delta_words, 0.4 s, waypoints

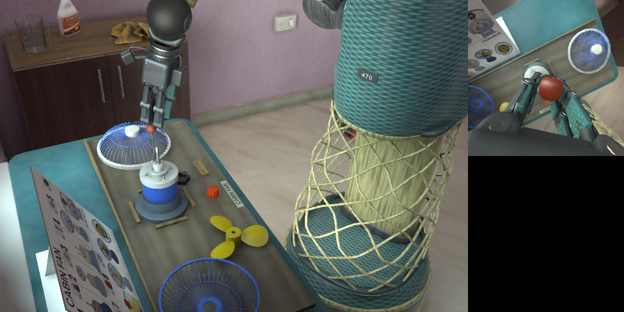R -159 599 969, -18 98 6, 31 0 95, 29. Camera 864, 1 59 81, 100 -2 0

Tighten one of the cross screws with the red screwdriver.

R left 3 down 5 near 3 cw 21 close 10
